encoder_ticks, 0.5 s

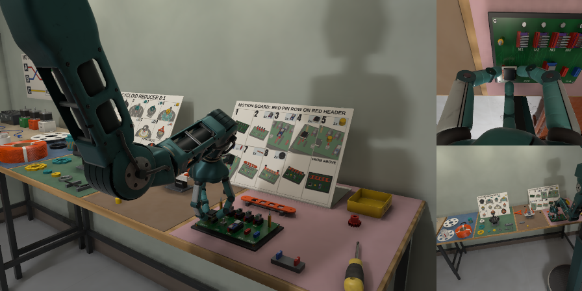R joints 6 13 90 35 -82 121, 491 22 38, 0 0 -100, -57 -82 0, 29, tips 0 -24 151, 21 12 151, -17 10 151. Torso joints 737. Base. Camera -184 -436 414, 82 52 -24, 53 -85 -2
2111,2192,3075,2441,1112,3420,29,0,-24,151,21,12,151,-17,10,151,737,0,0,2048

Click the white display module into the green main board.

2111,2203,3092,2439,1089,3435,28,0,-23,151,20,12,151,-18,10,151,737,0,0,2048
